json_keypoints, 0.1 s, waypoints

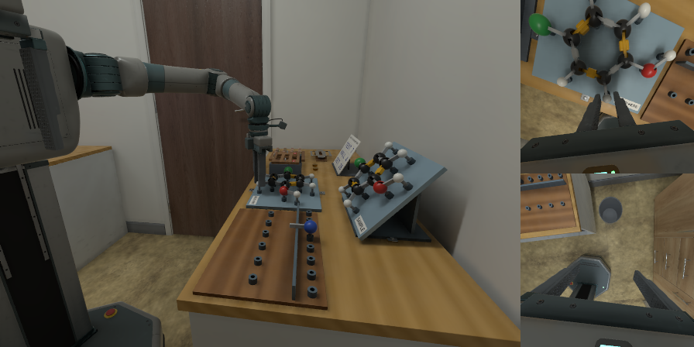R 453 -172 288, 0 0 -100, 0 -100 0, 128. L 475 484 49, 0 1 -100, 71 -71 -1, 30. Base. Camera 834 -285 337, -40 87 -29, 91 42 -2
{"right": {"points": [453.2, -171.4, 408.0, 453.0, -97.6, 287.8, 452.9, -245.6, 288.1]}, "left": {"points": [475.0, 482.7, 169.1, 492.7, 465.8, 49.0, 457.0, 501.3, 49.3]}, "base": [0.0, 0.0, 0.000]}

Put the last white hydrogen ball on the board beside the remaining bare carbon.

{"right": {"points": [452.7, -172.0, 408.1, 452.7, -98.2, 288.0, 452.5, -246.2, 288.1]}, "left": {"points": [473.9, 481.0, 192.1, 491.6, 463.9, 72.0, 456.2, 499.9, 72.3]}, "base": [0.1, 0.0, 0.000]}
